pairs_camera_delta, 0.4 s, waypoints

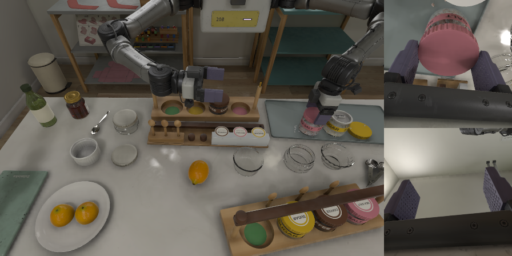R 80 -127 657, 99 9 -9, 12 -73 67, 94. L 445 -54 800, 0 69 73, -6 73 -68, 78. Base. Camera 646, -1 -68 -74

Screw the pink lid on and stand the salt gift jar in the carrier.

R: position x=+0 y=+0 z=+0 | L: position x=+0 y=+2 z=+4 rotation rx=+0.3 ry=+0.0 rz=-0.1 grip=-10 | base forward=+0 left=+1 turn_left=+0.0
